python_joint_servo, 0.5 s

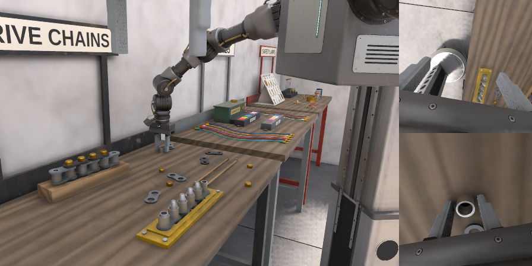R joints 71 51 -123 57 -42 13 49, 480 -580 20, 0 0 -100, 83 -55 0, 39. L joints 140 44 -136 109 -71 30 -164, 481 380 448, -1 0 -100, 77 -64 0, 110. Torso joints 932. Base. Camera 470 760 440, -11 -96 -25, -99 11 3
right.servo_j([1.233, 0.890, -2.148, 0.995, -0.732, 0.226, 0.856])
right.gripper.move(0.039)
left.servo_j([2.438, 0.760, -2.380, 1.898, -1.246, 0.517, -2.868])
left.gripper.move(0.110)
torso.move(0.932)
base.move(0.000, 0.000, 0.000)

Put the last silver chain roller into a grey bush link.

right.servo_j([1.216, 0.879, -2.146, 0.970, -0.722, 0.235, 0.853])
right.gripper.move(0.000)
